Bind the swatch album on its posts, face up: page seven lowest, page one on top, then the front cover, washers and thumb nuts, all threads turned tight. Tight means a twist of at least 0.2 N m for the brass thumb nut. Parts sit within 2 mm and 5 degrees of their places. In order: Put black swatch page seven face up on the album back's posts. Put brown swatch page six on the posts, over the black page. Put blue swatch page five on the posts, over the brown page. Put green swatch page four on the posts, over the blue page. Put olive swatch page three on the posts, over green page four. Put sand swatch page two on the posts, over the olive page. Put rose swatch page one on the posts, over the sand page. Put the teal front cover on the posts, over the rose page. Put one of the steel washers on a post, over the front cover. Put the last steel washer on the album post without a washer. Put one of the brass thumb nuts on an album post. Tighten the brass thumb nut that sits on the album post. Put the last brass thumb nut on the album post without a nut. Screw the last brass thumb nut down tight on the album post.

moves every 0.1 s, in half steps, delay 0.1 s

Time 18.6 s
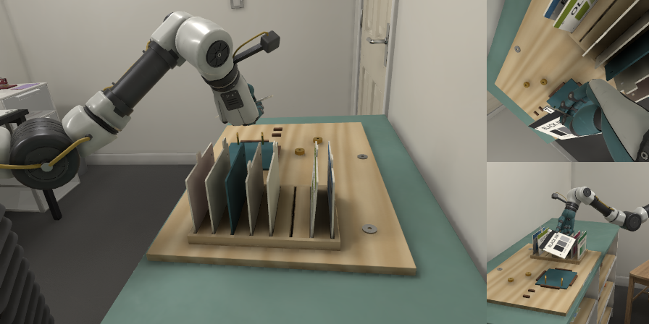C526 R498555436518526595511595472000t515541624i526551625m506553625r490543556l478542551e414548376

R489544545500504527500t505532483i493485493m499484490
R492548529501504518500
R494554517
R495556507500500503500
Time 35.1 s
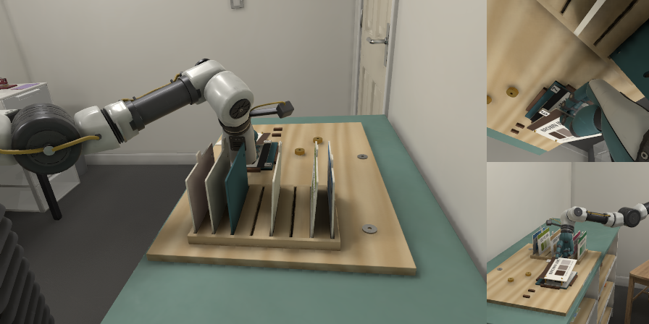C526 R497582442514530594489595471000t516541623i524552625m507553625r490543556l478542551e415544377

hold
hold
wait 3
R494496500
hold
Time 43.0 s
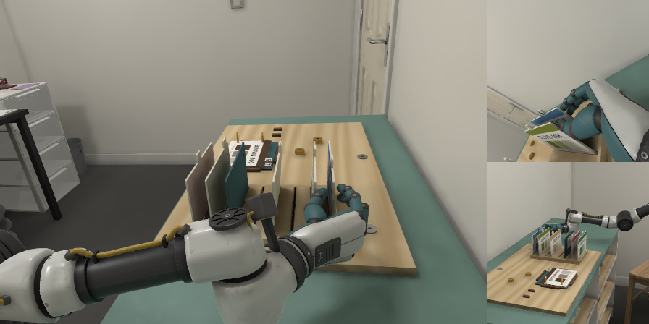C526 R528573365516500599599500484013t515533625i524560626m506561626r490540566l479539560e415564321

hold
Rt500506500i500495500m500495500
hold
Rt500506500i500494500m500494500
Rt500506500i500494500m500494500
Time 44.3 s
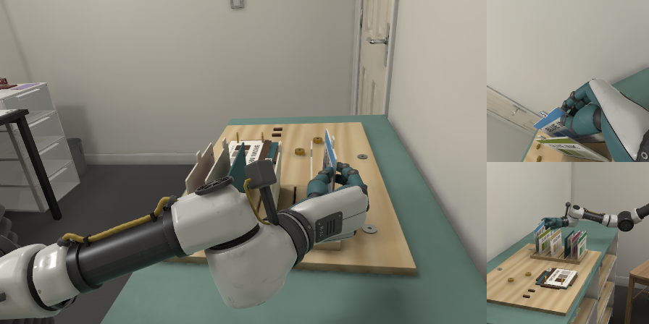C526 R528559365516500599599500484000t515541624i526553625m503553624r490540561l479539555e415564319

R496386504i493485493r500500497l500500498
R494396511501502504500
R489414521501502510500
R481446539501502518500t503534482m504487492r500501498l500501499
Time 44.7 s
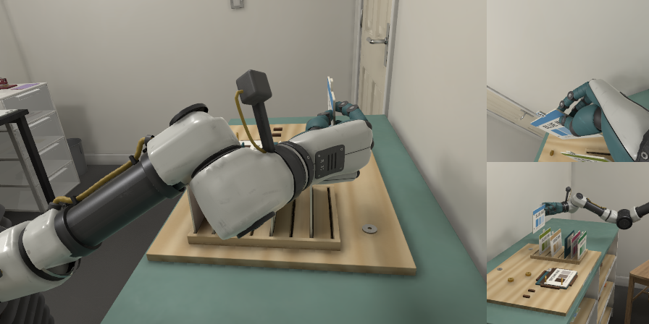C526 R528539366517501599599501483000t516540624i528551624m501552624r490540558l479540553e417562320

R476470551500504527500
R473492562501506534500i492485492m504486492l500501499
R471498567502506538500r499502499l500501499
R471502567502506538500
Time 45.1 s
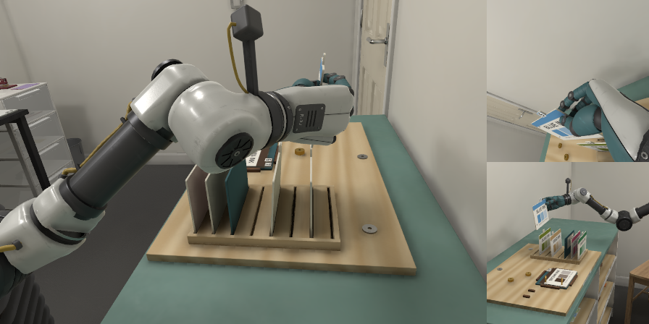C526 R524533375519504598596519481000t515540624i525552625m502552624r491541557l479541552e417563328

R471502567501506537500
R470502568500506538500t504532483m502488493
R470500568500504538500
R470502568501504540500
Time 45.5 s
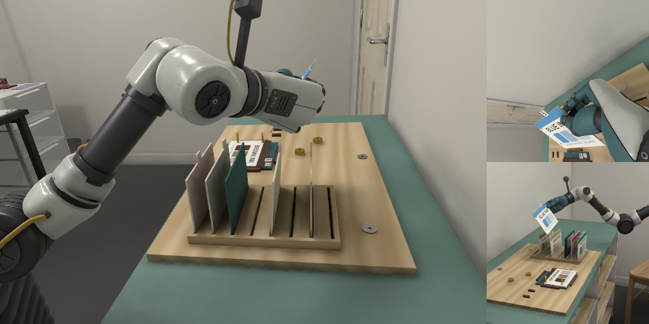C526 R519534389522509597586545477000t515541624i520554625m503552624r490542556l478542551e417563341

R473506568501506540500
R471512567500506538500
R470516568500504538500
R470526568501504540500t503532483m501489494r500501500
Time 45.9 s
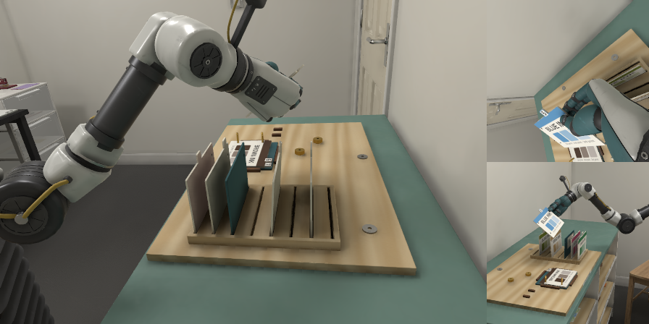C526 R513536403523514596569567474000t515541624i520554625m504552624r490542556l478542551e417559355

R473532568501506537500
R473536568501506537500
R471536567500506538500t502532483m497491495
R471536567501506540500
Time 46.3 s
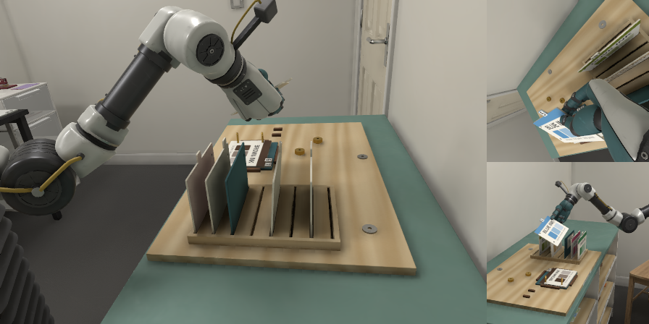C526 R508543417522520596547584472000t515541624i520553625m509552624r490543556l478542551e416555366

R471536567501506540500m498489494
R471536567501504540500i500483492m499487493
R471536567501504537500
R473538562501504534500
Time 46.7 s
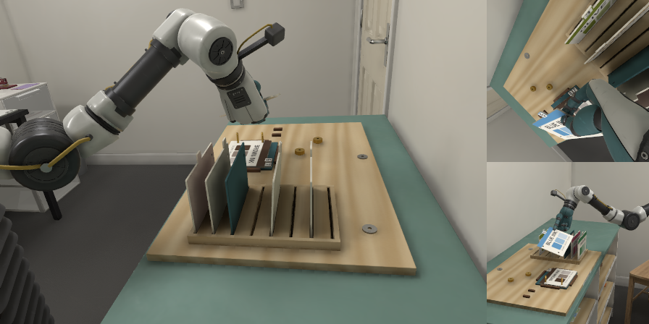C526 R502552430519525595520594471000t513541623i520553625m507554624r490543556l478541551e415548374

R475542555501504531500
R483548537500504524500
R489552524499502514500
R492554510
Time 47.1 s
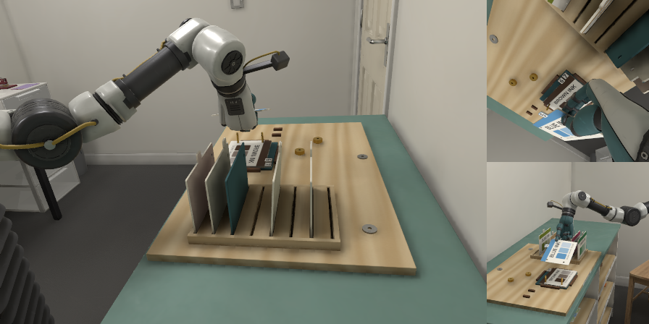C526 R498563442516529594497596471000t513541623i519553625m504554625r490543556l478541551e415542378

R494552503
R497542500500500500500
R497524500
R497510500
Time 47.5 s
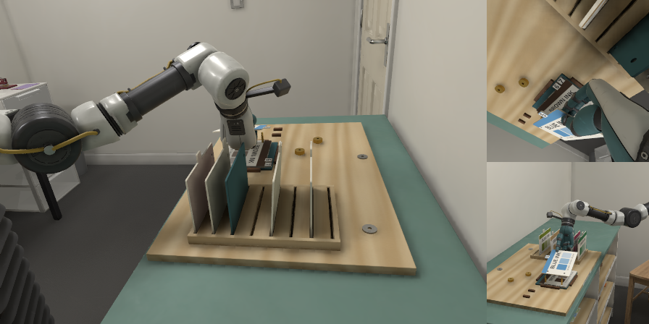C526 R497573443515529595496596471000t513541623i519553625m504554625r490543556l478541551e414545378

hold
hold
hold
hold
hold
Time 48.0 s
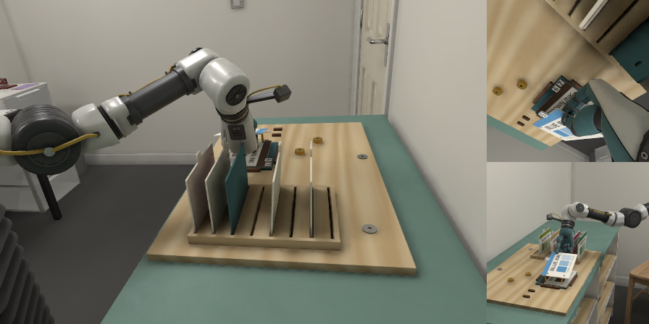C526 R497575443515529594496596471000t513541623i519553625m504554625r490543556l478541551e414545378

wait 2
R496498498500504500500
R496500498500508503500
R496502501500510503500
R496502501500508500500
R496508501
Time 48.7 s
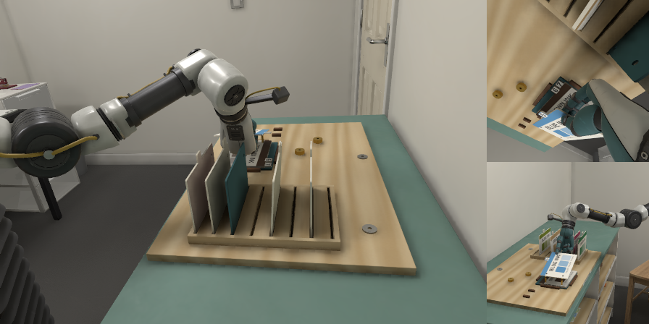C526 R497576443520529594493596472000t513541623i519553625m504554625r490543556l478541551e412547378

R496512501
R497512503499500501500
R497510503
hold
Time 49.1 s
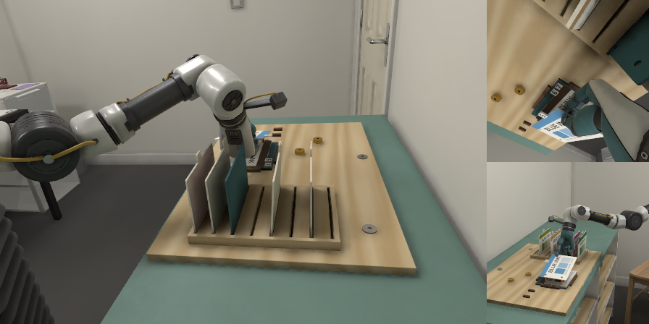C526 R497578443521530593492595471000t513541623i519553625m504554625r490543556l478541551e412547379

hold
R496496501
hold
Rt503524489i501486494m501489495
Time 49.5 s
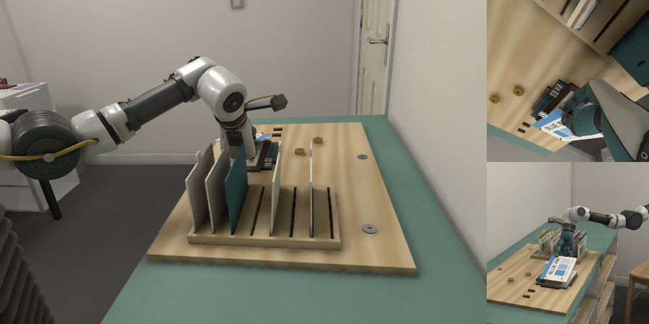C526 R497579443521530593492595471000t513541623i519553625m504554625r490543556l478541551e412548379

Rt501508497i500495498m501496498
Rt500499500i499501500m499501500
Rt499497500i497503500m499503500
Rt499497500i499504500m499504500
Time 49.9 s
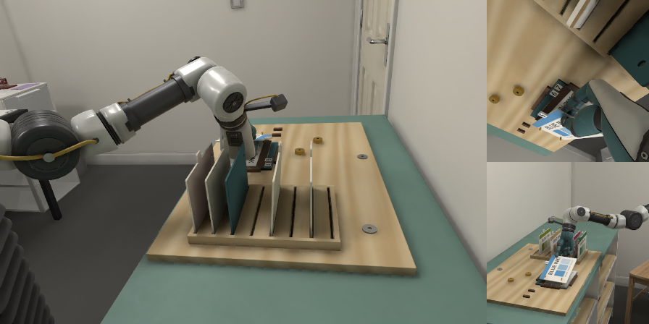C526 R497579443521530593492595471001t513539624i520554625m504555625r490543556l478541551e412548379

Ri499503500
hold
hold
hold
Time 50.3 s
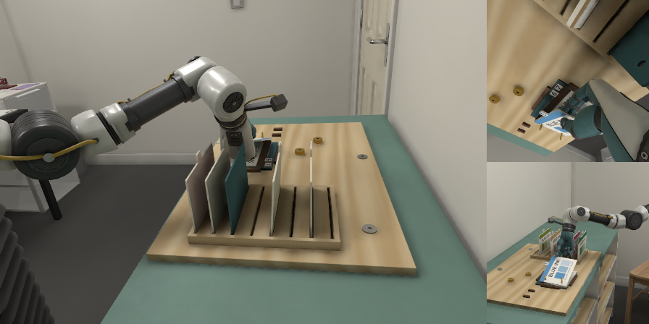C526 R497579443521530593492595471007t512537624i519558625m504559625r490543556l478541551e412548379

R496500498497502500500
R496502498494504500500
R494508497489506502500
R493516495483508505500
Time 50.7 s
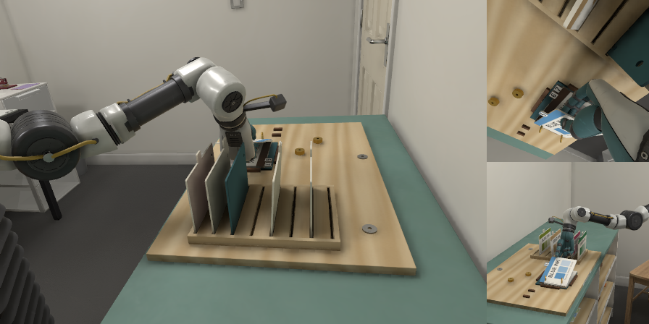C526 R497580442522533592492595469007t512537624i519558625m504559625r490543556l478541551e412548379

R493522493476512506500
R493524493473514506500
R492518488477514505500
R492508483481510503500
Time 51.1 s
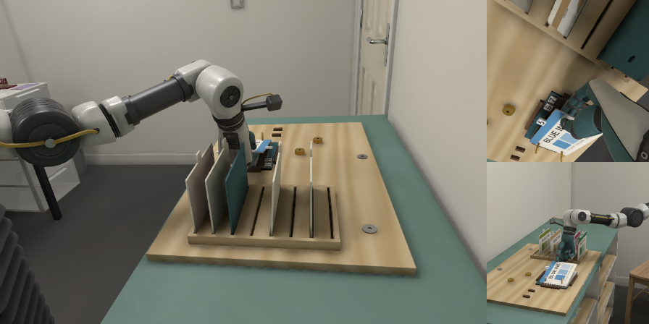C526 R497586441528548583484588454007t512537624i519558625m504559625r490543556l478541551e412543382

R492494480
R495474486497502500500
R496452496504502499500
R497428506509500498500t501498500i502501500m501501500r500498503l500500503
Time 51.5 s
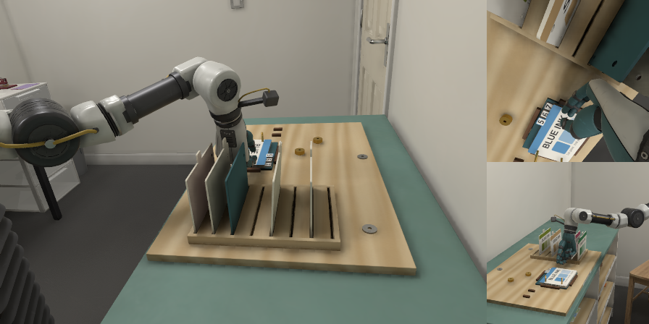C526 R496584437530553579482585450007t512537624i519558625m504559625r490543556l478541551e411544383

R495412507516498494500t502497500i503502500m502501500r500497504l500499503
R494408503522498488500i503502500r500498506l501498506
R491418487519494483500i503501500m501501500
R486430472514490474500t501499500r500499503l500500503
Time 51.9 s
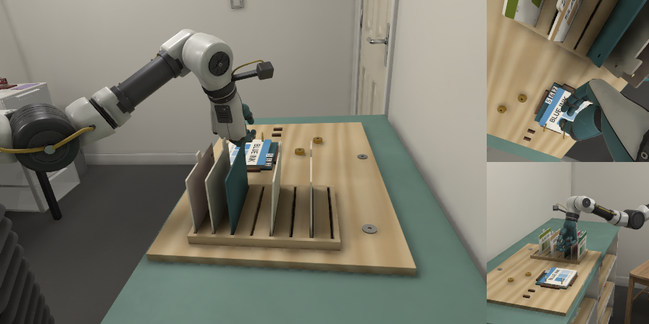C526 R496566438533541585487591461011t514534624i522560625m506560625r490540562l479540556e410546382

R479442462507486469500r500500502l500500502
R477452456502486466500r500500502
R477454454499484463500r500500502
R475456455499484463500r500500502l500500501
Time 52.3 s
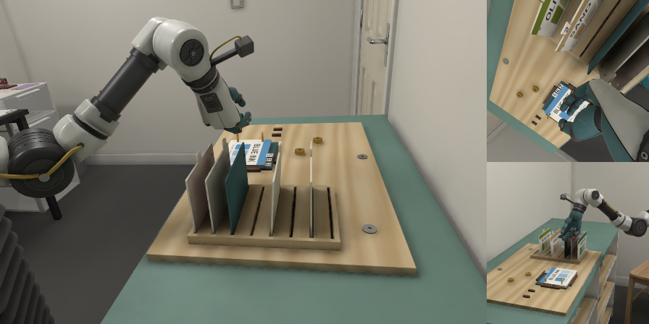C526 R492555430532530590512593464012t515533624i524560625m506560625r490540565l478539559e406556380

R477456454500484462500i500501500
R478456455500484465500
R478456455500484465500
R478454452499486463500
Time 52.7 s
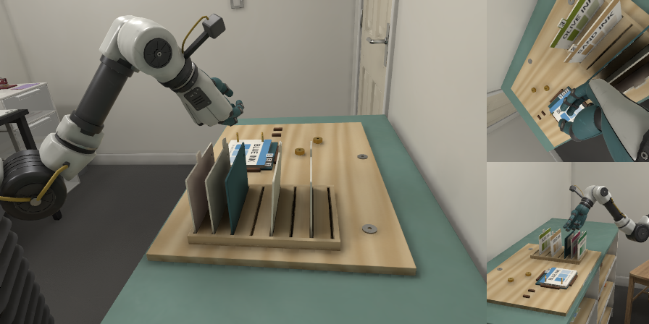C526 R488546420528522593539586467012t515533624i524560625m506560625r490540566l478540560e402565377

R475458452499486463500
R475462452499486463500
R476474446500486462500
R476486441500490462500
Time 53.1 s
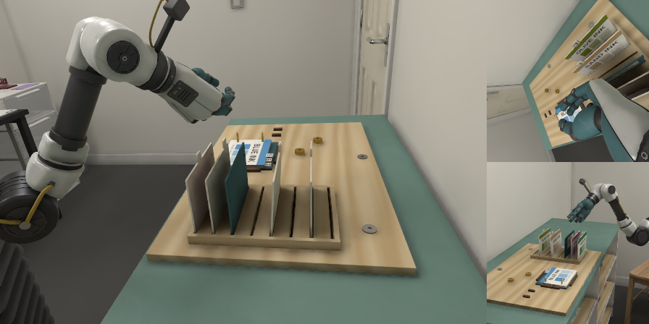C526 R483538409524516596564571472012t515533624i524561625m506560625r490540566l478540560e400571370

R473500435499492463500
R472508431499492460500
R472512431499494460500
R472514431500494462500
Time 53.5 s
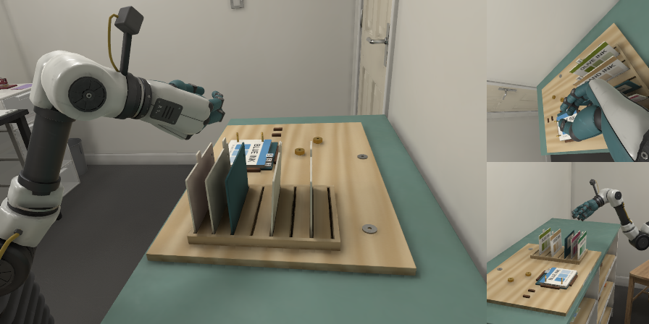C526 R478538395522510597583551476012t515533624i524561625m506560625r490540566l478540560e396583353

R471514432500494462500
R469514431499494460500
R471514429499494460500
R472514434500494462500
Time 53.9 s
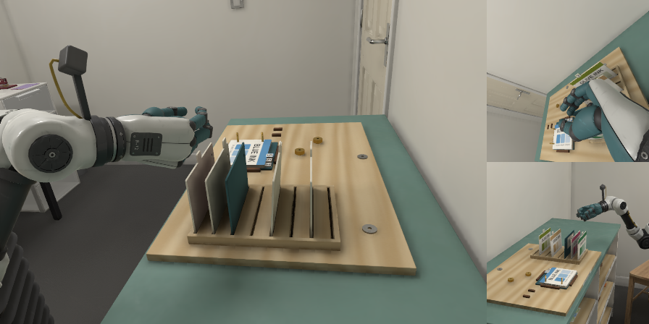C526 R472542380520505598594525479012t515533624i524561625m506560625r490540566l478540560e385590322

R476524441500494465500
R478538452500496470500
R486564470501498480500
R491586484502498490500
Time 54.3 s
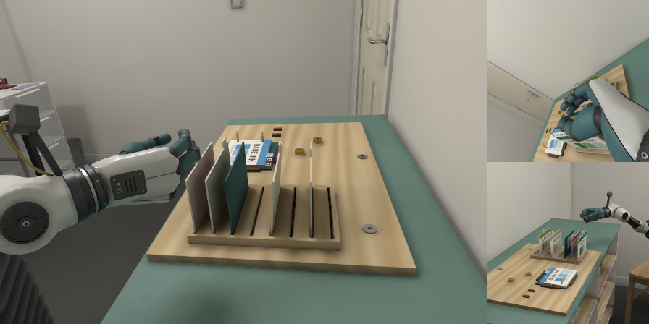C526 R468551368517501599599502483012t515533624i524561625m506560625r490540566l478540560e370583289

R493596495
R496594498
R499574501
R499548501499500499500
